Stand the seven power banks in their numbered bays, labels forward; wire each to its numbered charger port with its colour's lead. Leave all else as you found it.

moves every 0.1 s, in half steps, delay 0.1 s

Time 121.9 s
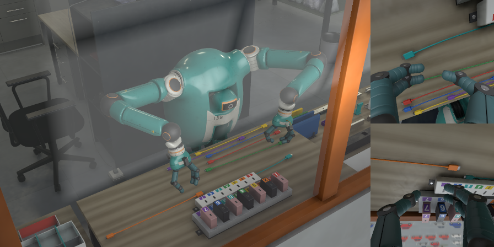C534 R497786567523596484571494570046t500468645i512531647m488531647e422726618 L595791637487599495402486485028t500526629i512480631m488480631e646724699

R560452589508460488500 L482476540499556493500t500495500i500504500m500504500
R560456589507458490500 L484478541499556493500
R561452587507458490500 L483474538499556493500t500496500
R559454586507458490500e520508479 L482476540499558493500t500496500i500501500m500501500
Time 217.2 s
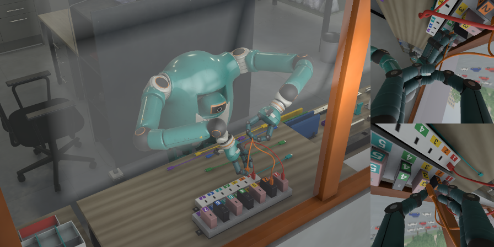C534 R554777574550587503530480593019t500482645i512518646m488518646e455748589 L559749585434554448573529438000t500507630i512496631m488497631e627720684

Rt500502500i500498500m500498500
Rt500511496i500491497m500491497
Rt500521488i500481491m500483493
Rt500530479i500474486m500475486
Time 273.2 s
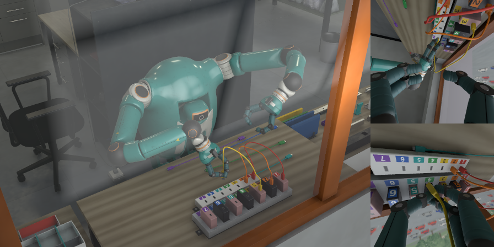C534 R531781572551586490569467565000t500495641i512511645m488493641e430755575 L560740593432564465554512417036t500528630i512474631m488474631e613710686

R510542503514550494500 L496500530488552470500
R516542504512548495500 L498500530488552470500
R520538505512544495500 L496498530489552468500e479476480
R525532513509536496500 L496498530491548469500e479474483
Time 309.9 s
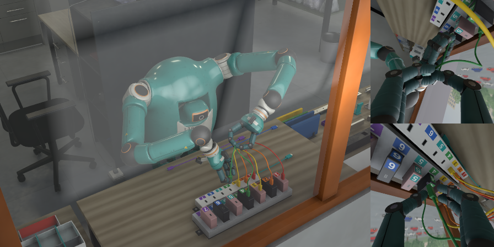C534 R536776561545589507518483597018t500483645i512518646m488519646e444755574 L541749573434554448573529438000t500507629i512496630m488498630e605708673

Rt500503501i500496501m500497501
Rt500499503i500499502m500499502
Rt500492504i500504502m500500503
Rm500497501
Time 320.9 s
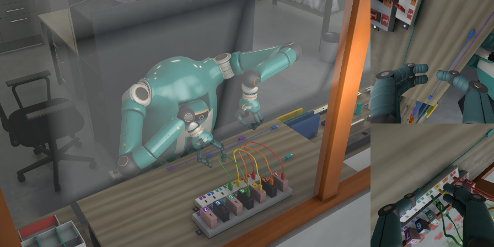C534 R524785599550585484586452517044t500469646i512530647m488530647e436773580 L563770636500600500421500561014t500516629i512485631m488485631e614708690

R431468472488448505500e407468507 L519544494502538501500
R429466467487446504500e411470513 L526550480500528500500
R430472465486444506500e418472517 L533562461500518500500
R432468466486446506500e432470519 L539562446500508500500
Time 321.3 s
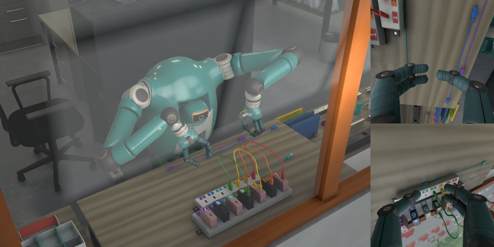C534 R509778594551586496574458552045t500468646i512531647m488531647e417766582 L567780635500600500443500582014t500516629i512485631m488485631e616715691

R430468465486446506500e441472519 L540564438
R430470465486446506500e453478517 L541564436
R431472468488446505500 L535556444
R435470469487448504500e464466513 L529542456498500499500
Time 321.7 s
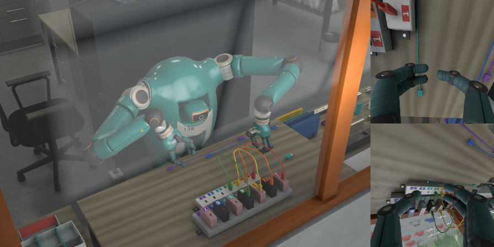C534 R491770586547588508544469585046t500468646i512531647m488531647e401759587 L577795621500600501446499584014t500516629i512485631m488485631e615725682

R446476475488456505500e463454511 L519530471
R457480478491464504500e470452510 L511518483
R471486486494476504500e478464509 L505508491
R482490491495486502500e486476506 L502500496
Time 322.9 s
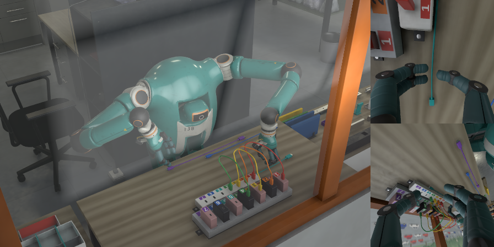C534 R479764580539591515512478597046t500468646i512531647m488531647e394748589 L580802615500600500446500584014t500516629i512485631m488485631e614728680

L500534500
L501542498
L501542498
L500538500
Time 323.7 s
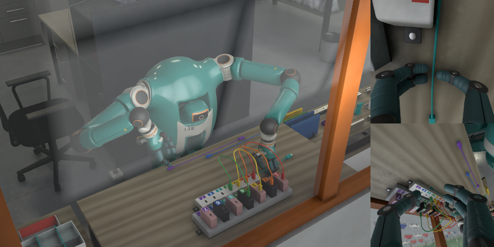C534 R479764580539591515512478597046t500468646i512531647m488531647e394748589 L581814615500600500446500584014t500516629i512485630m488485630e614735678

L500508500
Lt500495501i500504501m500504501
hold
Li500504501m500504501
Lt500497500i500505500m500505500
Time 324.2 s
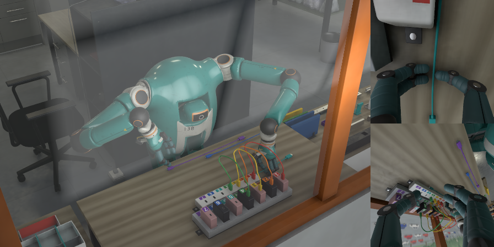C534 R479764580539591516512478597046t500468646i512531647m488531647e394748589 L581814615500600500446500584008t500513629i512488630m488487630e614735678

Lt500497500i500505500m500505500
Lm500505500
Lt500497501i500504501m500504501
Lt500497501i500504501m500504501
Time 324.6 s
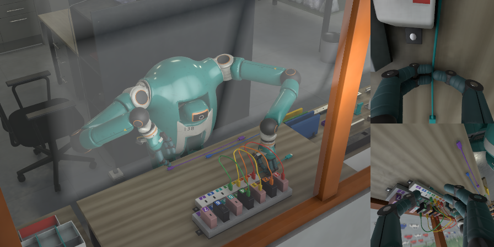C534 R479764580539591516512478597046t500468646i512531647m488531647e394749589 L581814614500600500446500584000t500509629i512493630m488493630e614735678

Lt500497501i500504501m500504501
Lt500496500i500505500m500505500
Lt500501500i500505500m500505500
Lt500498499i500502499m500502499
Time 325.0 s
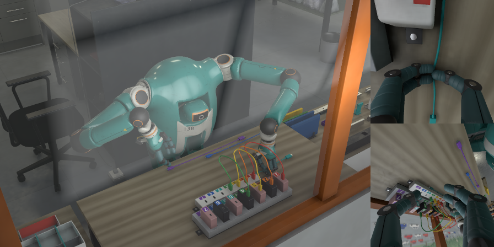C534 R479764580539591515512478597046t500468646i512531647m488531647e394748589 L581814614500600499446501584000t500508630i512495631m488495631e614735678

Lt500496498i500503498m500503498
Lt500495498
hold
hold
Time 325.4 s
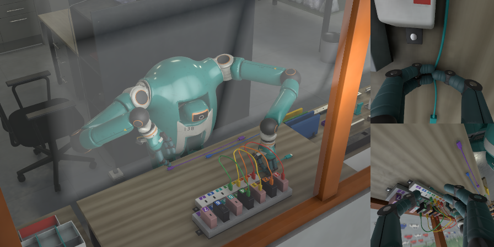C534 R479764580539591516512478597046t500468646i512531647m488531647e394749589 L581814614500600500446500584000t500508629i512496631m488495631e614735678

hold
Lt500495497i500503498m500504498
L499506502t500491495i500506496m500507496
L499500502t500487492i500510494m500510494
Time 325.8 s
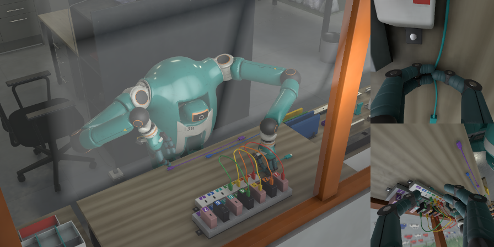C534 R479764580539591516512478597046t500468646i512531647m488531647e394748589 L581814614500600500446500584000t500508629i512496630m488495630e614735678

L499494502
L501484503m500510494
L498474504t500488491
L494460508i500511493m500510494
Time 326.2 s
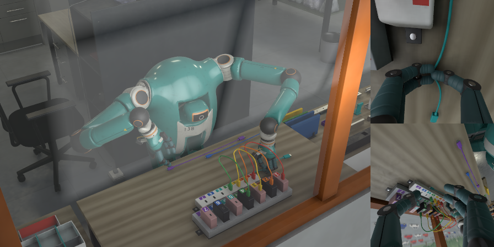C534 R479764580539591515512478597046t500468646i512531647m488531647e394748589 L581811615500600500446500584000t500507630i512496631m488496630e614733679

L492450512
L492436516500498500500
L490432520501498503500e504458518
L486426522501496503500
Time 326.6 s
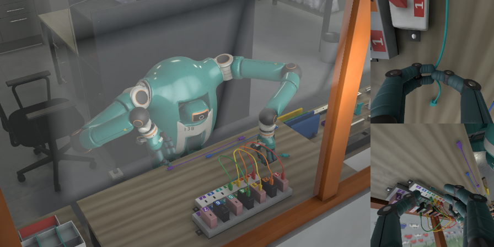C534 R479764580539591515512478597046t500468646i512531647m488531647e394748589 L579801617500600500445500584000t500507630i512496631m488497630e615728681

L484426523501494503500
L484424523502494505500
R501502498 L485424526501492507500
R504504493 L486428524500488509500
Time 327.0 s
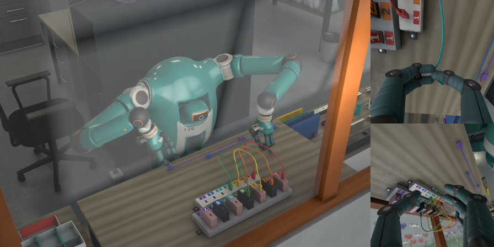C534 R479764580539591515512478597046t500468646i512531647m488531647e394749589 L575782623497600500442498581000t500507630i512496631m488497630e616717687

R508506488 L486436522502488510500
R509508487 L490442520502486510500e500472522
R510508485 L489448517501484512500e500474522
R509510487 L485452512503484513500
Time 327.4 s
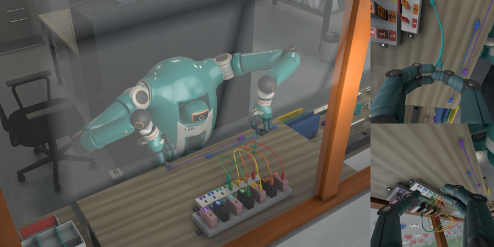C534 R480765578539591516512478597046t500468646i512531647m488531647e395749588 L573770627491600499435495576000t500507630i512496631m488497630e616713692

R509510487 L479452507502482514500
R510508485 L467450499501478516500
R510508485 L454452493502474519500
R506506488 L440454485503470521500
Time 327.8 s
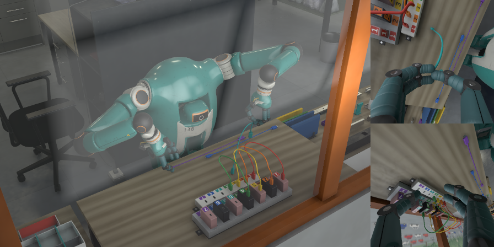C534 R482767575539591516512478597046t500468646i512531647m488531647e398751587 L567759629480598498425487565000t500507630i512496631m488497630e615709694

R505506491 L428456479501466525500
R503504495 L416456471502462528500e484480478
L404454465501460530500
L395456460501456530500
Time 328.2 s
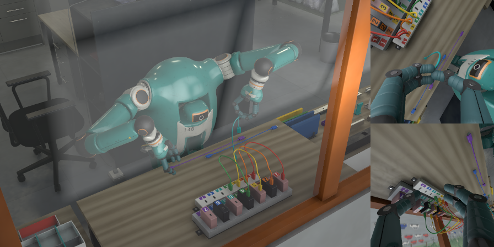C534 R483768572539591515512478597046t500468646i512531647m488531647e399751586 L549747623462592490414469541000t500507630i512496631m488497630e611704688

L390460456502454532500
L392458448502456532500e469478460
L405462445501460530500e464476460
L417468442500464527500e463478461
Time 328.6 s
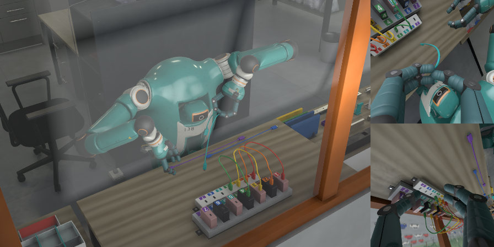C534 R483768572539591516512478597046t500468646i512531647m488531647e399751586 L527738614449583478414451515000t500507630i512496631m488497630e606701681

L432474443500470522500e464482464
L447478449500476518500e467486468
L458484454500482513500e472488475
L473490460500486509500
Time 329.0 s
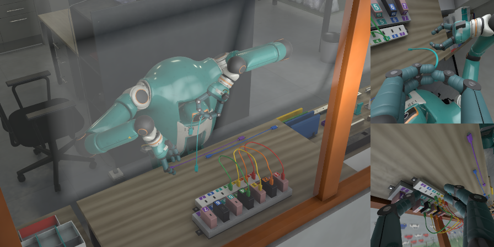C534 R483768572539591515512478597046t500468646i512531647m488531647e399751586 L511732601442574466423437495000t500507630i512496631m488497630e598696673

L487492464499492506500
L497496474498496504500
L502500483
L502500492
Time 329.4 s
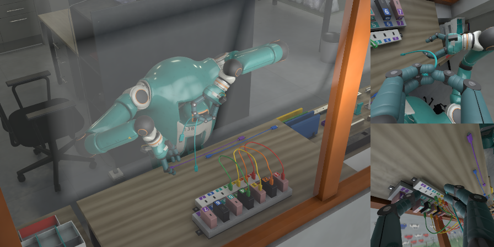C534 R483768572539591516512478597046t500468646i512531647m488531647e399751586 L508730593440571462427433490000t500507630i512496631m488497630e594696668

hold
hold
L500500500
hold
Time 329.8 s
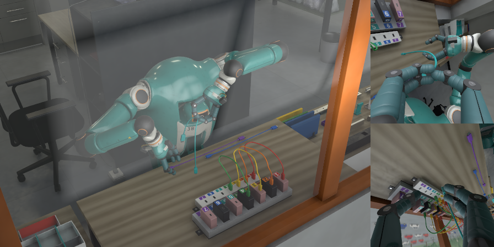C534 R483768572539591515512478597046t500468646i512531647m488531647e399751586 L508730592440571462427433490000t500507630i512496631m488497630e594696668

hold
hold
hold
hold
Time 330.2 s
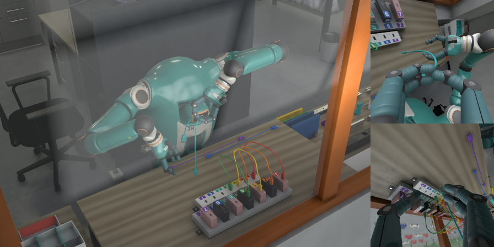C534 R483768572539591515512478597046t500468646i512531647m488531647e399751586 L508730592441571462427433490000t500507630i512496631m488497630e594696668

hold
hold
hold
hold
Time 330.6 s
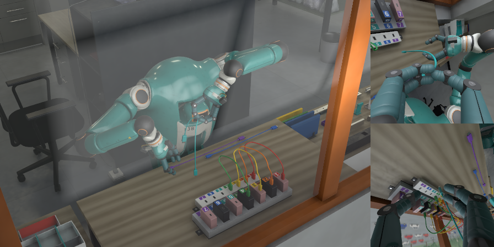C534 R483768572539591515512478597046t500468646i512531647m488531647e399751586 L508730592441571462427433490000t500507630i512496631m488497630e594696668

hold
hold
R502500501
R508506506501502498500
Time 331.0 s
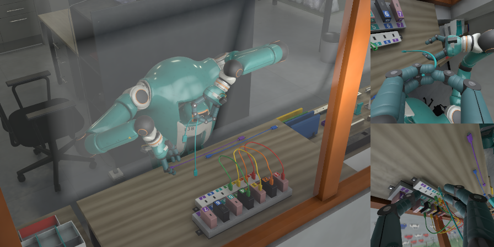C534 R483768572539591515512478597046t500468646i512531647m488531647e399751586 L508730592441571462427433490000t500507630i512496631m488497630e594696668

R519514512504506497500
R534526522505512494500
R548536529506516492500
R558540532506516492500
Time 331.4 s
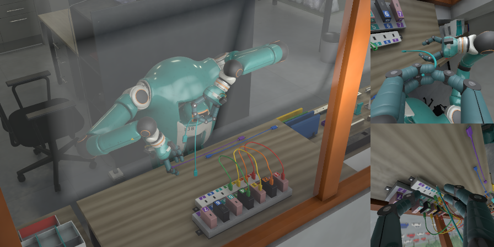C534 R488771575542589515516476596046t500468646i512531647m488531647e400754586 L508730592441571462427433490000t500507630i512496631m488497630e594696668

R560540528505512494500
R553536520504506497500
R542528510
R528516503
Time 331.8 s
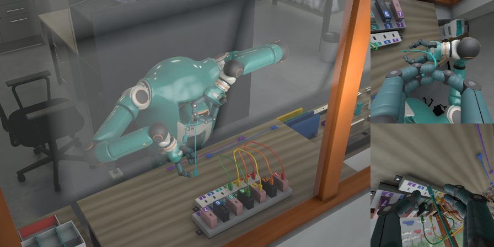C534 R500780581547587515524471593046t500468646i512531647m488531647e406761585 L508730592441571462427433490000t500507630i512496631m488497630e594696668

R517510502
hold
R502502501
R500500500500502500500
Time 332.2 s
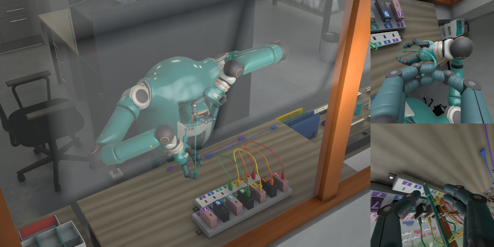C534 R504782582547587515524471593046t500468646i512531647m488531647e410763583 L508730592441571462427433490000t500507630i512496631m488497630e594696668

hold
hold
R499502497498502499500t500504500i500496500m500495500
R500502496496506498500t500512500i500488500m500488500
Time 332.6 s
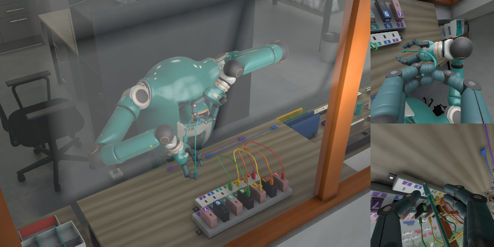C534 R504782582547587514525471593045t500468646i512531647m488531647e410763584 L508730592440571462427433490000t500507630i512496631m488497630e594696668

R501500494496506498500t500512500i500488500m500488500
R501500494498506499500t500505499i500496499m500496499
Rt500518493i500486496m500486495
Rt500504499i500497499m500496499
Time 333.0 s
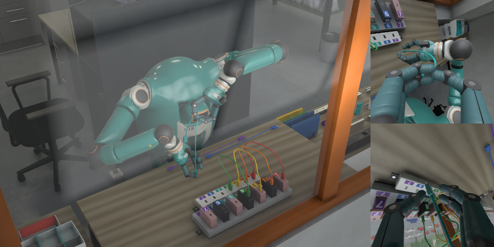C534 R505783580549587511528473592025t500479645i512521646m488520647e409763584 L508730592440571462427433490000t500507630i512496631m488497630e594696668

Rt500513495i500490497m500489497
Rt500496503i500502502m500502502
Rt500499503i500500502m500499502
Ri500500502m500500502
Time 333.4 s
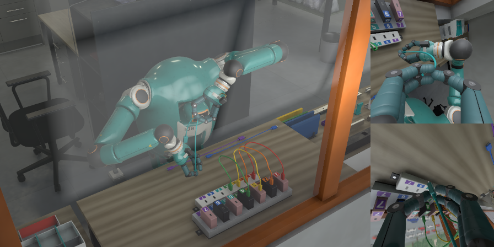C534 R505783580549587510529473592008t500488643i512514645m488513645e409763584 L508730592440571462427433490000t500507630i512496631m488497630e594696668

Rt500502502i500497501m500497501
Rt500504500i500496500m500496500
Rt500505500i500496500m500496500
Rt500505500i500495500m500495500
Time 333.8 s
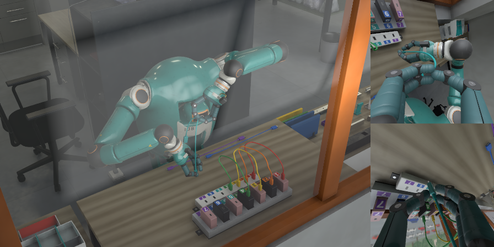C534 R505783580549587510529473592007t500488646i512513647m488511646e409763584 L508730592441571462427433490000t500507630i512496631m488497630e594696668

Rt500505500i500495500m500495500
Rt500499500i500501500m500495500
Rt500513493i500490495m500492496
Rt500527483i500478488m500482489
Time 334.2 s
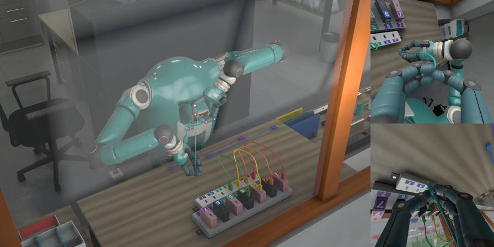C534 R505783580549587510529473592001t500491646i512512647m488505646e409763584 L508730592441571462427433490000t500507630i512496631m488497630e594696668

Rt500537472i500468481m500474482
hold
Rm500479486
Rt500532475m500481488
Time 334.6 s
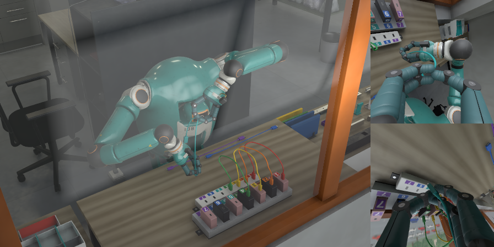C534 R505783580549587510529473592000t500497643i512512647m488498642e409763584 L508730592440571462427433490000t500507630i512496631m488497630e594696668

Ri500467481
hold
hold
R503500495500504500500 L504500496
R505498489500508500500 L509502491500498500500
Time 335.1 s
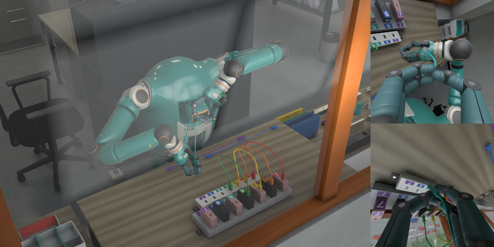C534 R505783580549587510530473592000t500497642i512512647m488497642e409763584 L508730592441571462427433490000t500507630i512496631m488497630e594696668

R510498480503516499500 L517502484500494500500
R515496470505524498500 L526504475500490500500
R521496459508532497500 L538506465500488500500
R525496450508538497500 L546506458500486500500
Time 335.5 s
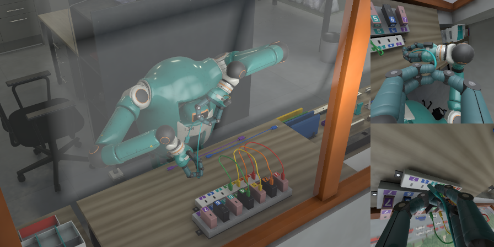C534 R507782575551586505542470586000t500497642i512512647m488497642e411763583 L512731588443571459427433486000t500507630i512496631m488497630e594697668

R530494441511544496500 L551506452500482500500
R532492438511548496500 L553506448500482500500
R531492435511550496500 L556506447500482500500
R532494436511550496500 L556508447500482500500
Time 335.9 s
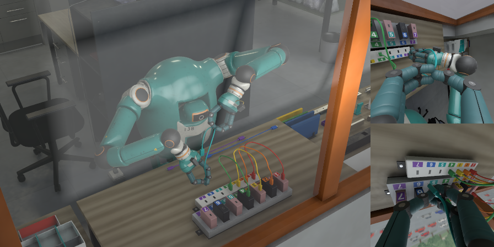C534 R514781561552585494567463564000t500497642i512512647m488497642e417763581 L524732577448571452430433477000t500507630i512496631m488497630e595699667

R532494440509548496500 L557512450500482500500e496504494
R534496446509546496500 L558514455498484499500
R539498455509542496500 L558516464498488499500
R542502465508536497500 L559526472500490500500
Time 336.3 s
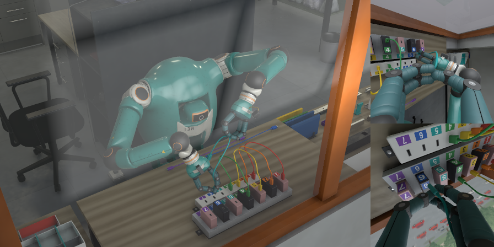C534 R521780548550585483584457533000t500497642i512512647m488497641e426762578 L537735566455571446433433468000t500507630i512496631m488497630e594701665

R543508477505528498500 L559532481500492500500
R545512487504524497500 L560536488
R544512497504520497500 L555536492
R541514503503514499500 L550534494
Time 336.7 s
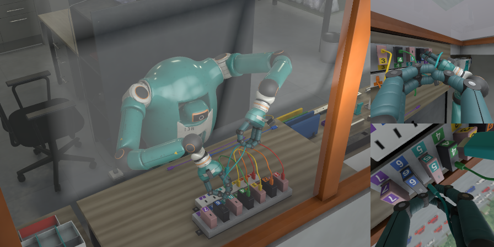C534 R531782543547585476588454513000t500497642i512512647m488497641e437763576 L550742562457571444434433465000t500507630i512496631m488497630e598707665

R534510504503510499500 L539530497
R528510503501508498500 L532524498
R519506503500506500500 L523514498
R511504501500504500500 L513508500
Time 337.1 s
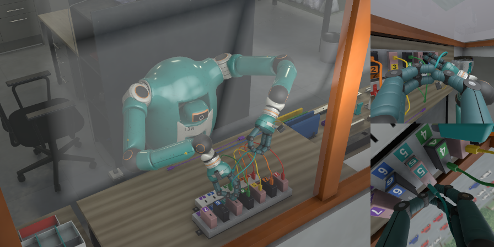C534 R538784544546585474588454505000t500497642i512512647m488497641e444764577 L559748561457571444434433465000t500507630i512496631m488497630e601712666

L504504500
hold
hold
hold
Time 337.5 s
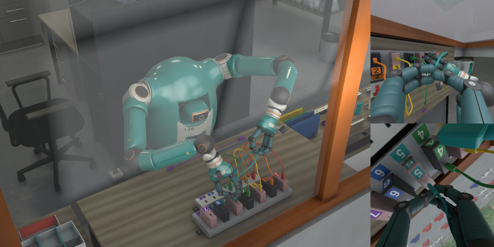C534 R539784544546585473589454504000t500497642i512512647m488497641e446764577 L560749561457571444434433465000t500507630i512496631m488497630e602713667

hold
hold
hold
hold
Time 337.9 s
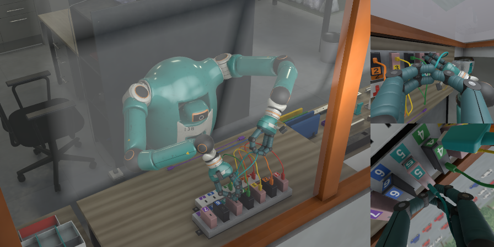C534 R539784544546585473589454504000t500497642i512512647m488497641e446764577 L560749561457571444434433465000t500507630i512496631m488497630e602713667

hold
hold
R500502500503502499500
R500504500503504499500
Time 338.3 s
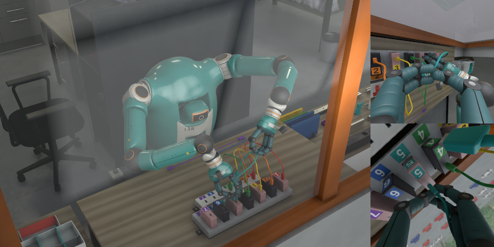C534 R539784544546585473589454504000t500497642i512512647m488497641e446764577 L560749561457571444434433465000t500507630i512496631m488497630e602713667

R502506501503504499500
R502508501503504499500
R500508500503502499500
R500508500
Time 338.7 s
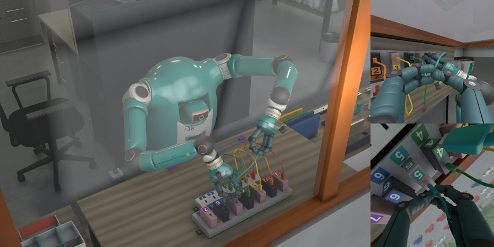C534 R539786544546585474588453500000t500497642i512512647m488497641e446765577 L560749561457571444434433465000t500507630i512496631m488497630e602713667

R500508500
R500508500
hold
hold
hold
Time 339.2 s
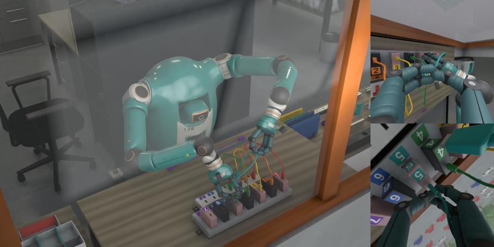C534 R539786544546585474588452500000t500498642i512513647m488497641e446765577 L560749562457571444434433465000t500507630i512496631m488497630e602713667

R500510500
R500514500501500498500
R500520500
R500526500503500499500
R501528498504500497500
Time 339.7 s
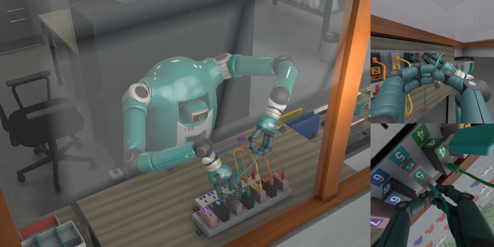C534 R539788544547584474587451500000t500500641i512514648m488496641e445766578 L560749562457571444434433465000t500507630i512496631m488497630e602713667

R501530498t500528479
R501528498503500499500
R503530499
hold
